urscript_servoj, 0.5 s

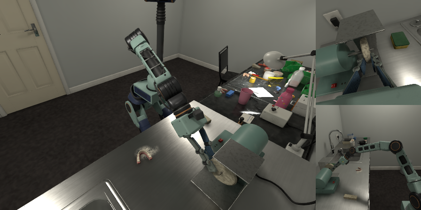R joints 68 44 51 78 -9 27 148, 694 -356 100, 77 -2 -63, -2 -100 1, 18. Torso joints 237. Camera 781 -691 550, -58 55 -60, 68 74 2
servoj([1.1940, 0.7697, 0.8982, 1.3580, -0.1648, 0.4663, 2.5797])
rq_move(222)
set_torso([0.237])

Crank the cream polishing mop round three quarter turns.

servoj([1.2420, 0.8261, 0.9434, 1.4473, -0.1422, 0.3024, 2.5023])
rq_move(233)
set_torso([0.236])
